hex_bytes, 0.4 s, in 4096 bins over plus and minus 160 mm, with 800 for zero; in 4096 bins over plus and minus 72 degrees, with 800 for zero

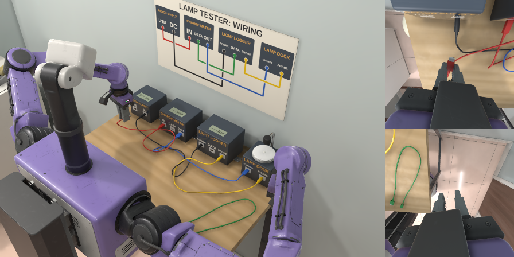R 256 947 732, 0 100 0, 93 0 -38, 26. L -280 1022 1267, 1 100 0, 67 -1 -74, 15. Base. Camera 1104, 0 65 76, 100 0 0

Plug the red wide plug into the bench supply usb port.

800800800800800800BA6A016479727FB80676AE91800800800
